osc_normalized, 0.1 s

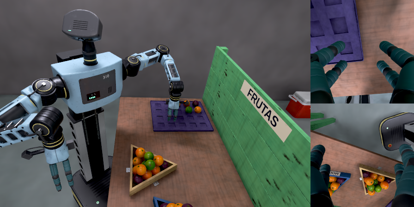R 402 -317 324, 0 0 -100, -96 29 0, 112, tips 19 -66 131, 19 66 131, -19 66 131, -19 -66 131. L 308 383 148, 0 0 -100, 69 -72 0, 52, tips 19 34 131, 19 -34 131, -19 -34 131, -19 34 131. Base. Camera 891 -398 928, -56 59 -58, 68 73 8

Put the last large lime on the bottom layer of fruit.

[0.000, 0.000, 0.000, 0.000, 0.000, 0.000, -1.00, 0.000, 0.000, 0.000, 0.000, 0.000, 0.000, 0.000, 0.000, 0.000, 0.000, 0.000, 0.000, -0.031, 0.152, -0.006, -0.001, -0.003, 0.031, 0.06, 0.000, 0.000, 0.000, 0.000, 0.000, 0.000, 0.000, 0.000, 0.000, 0.000, 0.000, 0.000, 0.000, 0.000, 0.000]
